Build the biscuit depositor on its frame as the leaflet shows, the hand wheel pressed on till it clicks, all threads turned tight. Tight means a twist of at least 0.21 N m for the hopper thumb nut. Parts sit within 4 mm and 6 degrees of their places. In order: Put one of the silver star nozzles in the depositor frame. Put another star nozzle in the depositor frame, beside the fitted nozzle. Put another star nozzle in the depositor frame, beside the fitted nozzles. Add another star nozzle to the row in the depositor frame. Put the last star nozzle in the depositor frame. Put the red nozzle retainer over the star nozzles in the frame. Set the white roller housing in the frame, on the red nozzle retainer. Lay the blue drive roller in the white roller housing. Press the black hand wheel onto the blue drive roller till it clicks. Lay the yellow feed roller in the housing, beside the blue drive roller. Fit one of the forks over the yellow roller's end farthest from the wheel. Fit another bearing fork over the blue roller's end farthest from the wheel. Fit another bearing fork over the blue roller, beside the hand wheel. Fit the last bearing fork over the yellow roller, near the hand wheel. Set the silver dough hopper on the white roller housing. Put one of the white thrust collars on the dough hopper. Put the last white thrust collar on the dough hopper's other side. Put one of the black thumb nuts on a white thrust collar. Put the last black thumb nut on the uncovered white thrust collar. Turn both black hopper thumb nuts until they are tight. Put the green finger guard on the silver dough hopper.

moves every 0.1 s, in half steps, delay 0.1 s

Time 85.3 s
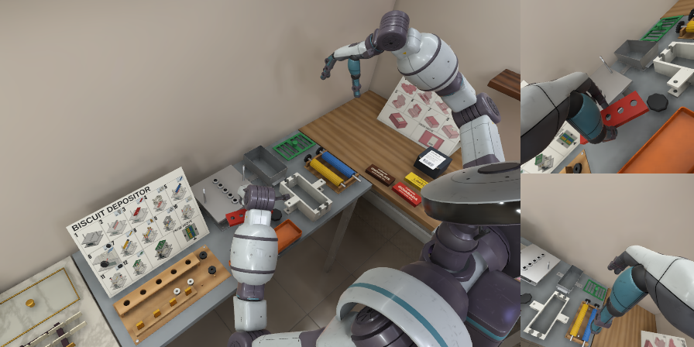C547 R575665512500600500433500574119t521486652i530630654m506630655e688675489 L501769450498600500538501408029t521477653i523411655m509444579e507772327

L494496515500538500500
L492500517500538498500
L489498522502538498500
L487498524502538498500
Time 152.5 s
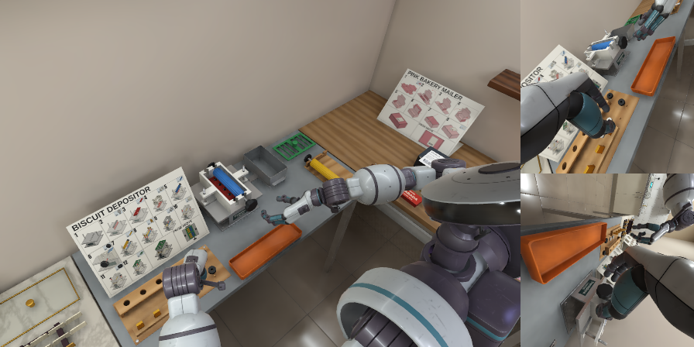C547 R524767455432549554442508419067t521514653i534602655m509601655e685731474 L465766379500600500507500400011t521464653i523420655m509446593e494747250

R523486519461496495500
R523486519463496495500
R521488517465496495500
R519488518467498494500e513464508
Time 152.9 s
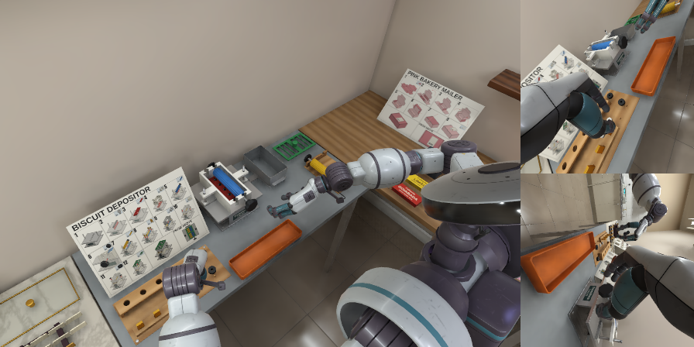C547 R529765457432564536444487418067t521514653i534602655m509601655e689715480 L464766379500600500507500400011t521464653i523420655m509446593e494747250

R519490518465498495500e517496494
R521490517463496495500e520512487
R523486517461496495500
R523488517461496495500
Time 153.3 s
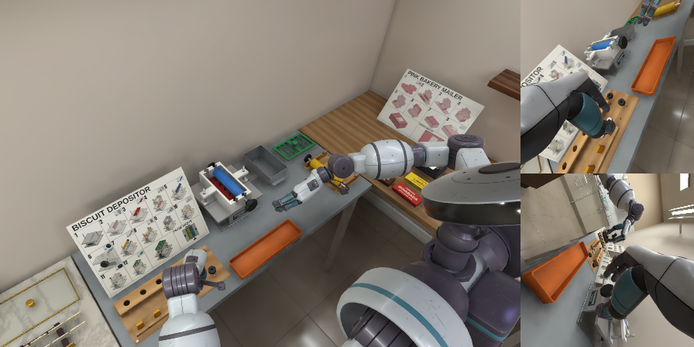C547 R533763460435574517445469423067t521514653i534602655m509601655e693711480 L464766379500600500507500400011t521464653i523420655m509446593e494747250

R521490519461496495500
R521490521461496495500
R526490525463498493500
R533490532462498489500
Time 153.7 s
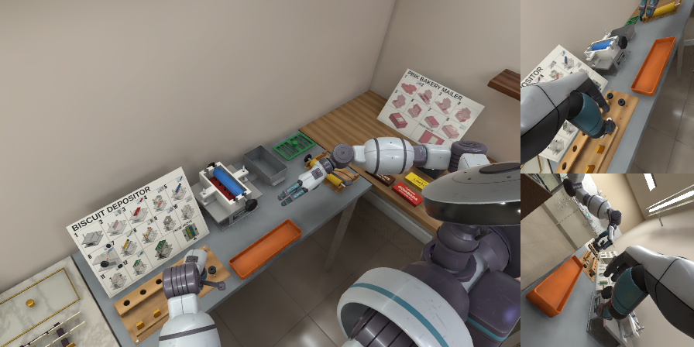C547 R539760463438578490446448434067t521514653i534602655m509601655e696716477 L464766379500600500507500400011t521464653i523420655m509446593e494747250

R540492545464498485500e506492501
R549494560469498482500e505482505
R555496575479496479500e503474510
R558496585491496475500e502466514
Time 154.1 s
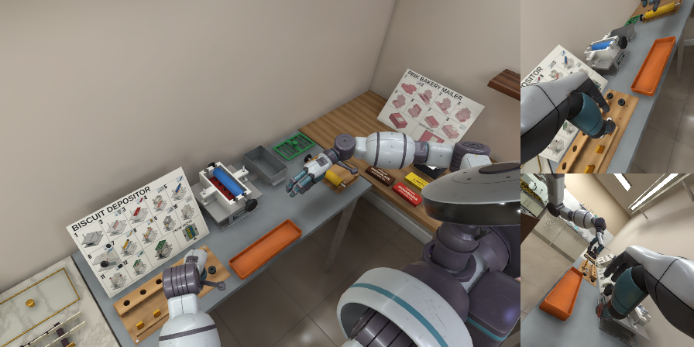C547 R547759471445579472441440446067t521514653i534602655m509601655e697715477 L465766379500600500507500400011t521464653i523420655m509446593e494747250

R559502591504498471500e500460514
R559502595514498470500e498458514
R557500595520496471500e494460515
R557506593522496471500e492466515
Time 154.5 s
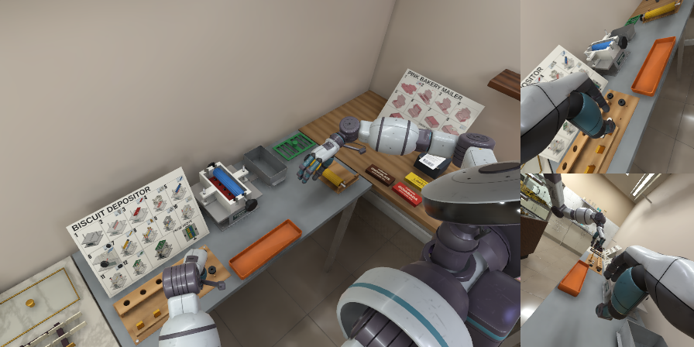C547 R562758493463589472431454444067t521514653i534602655m509601655e698705480 L464766379500600500507500400011t521464653i523420655m509446593e494747250

R555506595524498470500e490468515
R557504595524498470500e486470514
R557508593524496470500e480476515
R555516591524496470500e476482513
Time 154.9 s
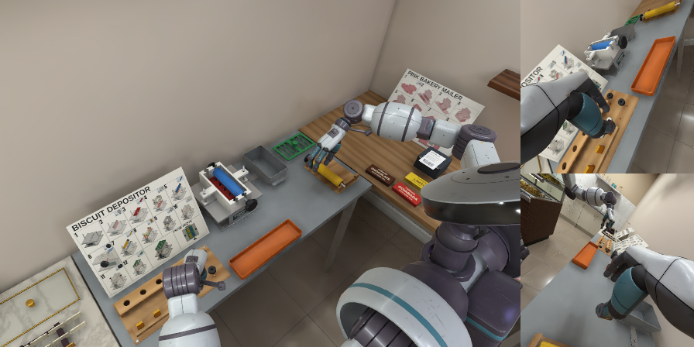C547 R574760510480597484426474437067t521514653i534602655m509601655e696700482 L464766379500600500507500400011t521464653i523420655m509446593e494747250

R547542580521498473500e473494512
R535566564515498480500e475506507
R522580539512498486500
R511570519
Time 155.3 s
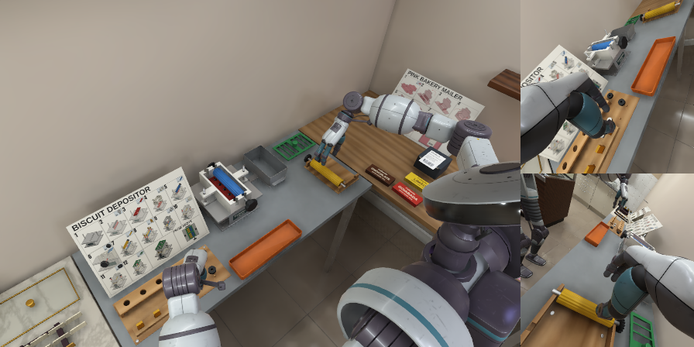C547 R584768527496600497426495433067t521514653i534602655m509601655e691699484 L464766379500600500507500400011t521464653i523420655m509446593e494747250

R503544508
hold
R500506498
R500500500
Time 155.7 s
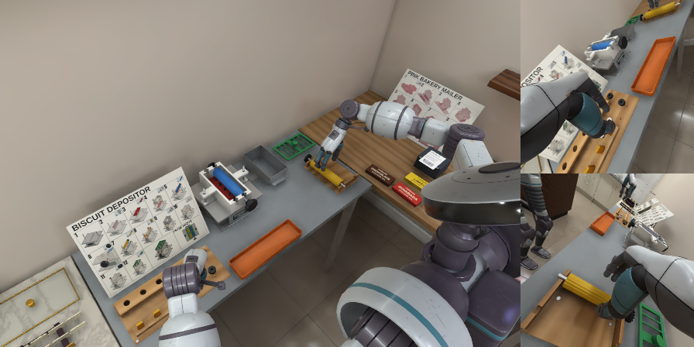C547 R586779530499600500426499433067t521514653i534602655m509601655e689703484 L464766379500600500507500400011t521464653i523420655m509446593e494747250

hold
hold
hold
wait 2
R500520502t500503500i500497499m500496499
